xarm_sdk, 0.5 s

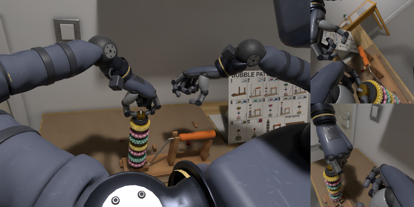R 443 -40 286, -22 39 -89, 87 50 0, 18, tips 17 23 107, 17 70 108, 6 43 74, -10 41 65, -21 39 60. L 444 90 248, 0 0 -100, 5 100 0, 11, tips 18 -29 107, 18 -64 108, 6 -45 62, -10 -43 56, -22 -42 51. Base. Camera -45 266 670, 74 -33 -58, -33 -94 11
right.set_servo_cartesian([442.9, -40.2, 285.9, 179.9, -26.8, 120.0])
right.set_gripper_position(163)
right.move_thumb(16.6, 23.5, 106.6)
right.move_index(17.0, 70.2, 108.1)
right.move_middle(6.3, 43.5, 74.2)
right.move_ring(-9.6, 40.6, 65.5)
right.move_little(-20.8, 38.9, 59.7)
left.set_servo_cartesian([444.3, 90.3, 248.2, 179.7, 0.2, 177.3])
left.set_gripper_position(94)
left.move_thumb(18.4, -28.7, 106.8)
left.move_index(17.6, -63.8, 107.5)
left.move_middle(6.5, -44.7, 62.5)
left.move_ring(-10.1, -43.3, 55.5)
left.move_little(-21.9, -41.5, 50.9)
base.move(0.0, 0.0, 0.0)

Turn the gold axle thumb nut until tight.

right.set_servo_cartesian([442.8, -40.6, 285.7, 179.9, -26.9, 120.0])
right.set_gripper_position(164)
right.move_middle(6.3, 43.5, 74.3)
right.move_ring(-9.6, 40.6, 65.4)
right.move_little(-20.6, 38.9, 59.7)
left.set_servo_cartesian([441.5, 88.0, 247.0, 180.1, -0.1, 116.3])
left.set_gripper_position(0)
left.move_thumb(18.6, -40.9, 101.2)
left.move_index(19.8, -51.5, 102.0)
left.move_middle(6.5, -44.7, 62.4)
left.move_ring(-10.4, -42.7, 55.6)
left.move_little(-21.3, -40.9, 51.1)
